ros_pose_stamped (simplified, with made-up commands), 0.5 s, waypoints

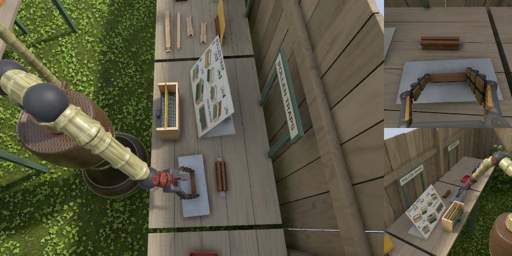R 667 -297 894, 57 6 -82, 11 -99 0, 100. Base. Camera 706 -480 1990, -4 39 -92, 100 0 -4
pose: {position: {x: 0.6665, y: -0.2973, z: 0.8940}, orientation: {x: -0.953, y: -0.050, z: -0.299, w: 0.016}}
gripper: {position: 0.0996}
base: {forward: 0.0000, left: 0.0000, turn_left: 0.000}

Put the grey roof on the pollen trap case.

pose: {position: {x: 0.6429, y: -0.2431, z: 1.0212}, orientation: {x: -0.953, y: -0.041, z: -0.301, w: 0.012}}
gripper: {position: 0.0899}
base: {forward: 0.0001, left: 0.0000, turn_left: 0.000}
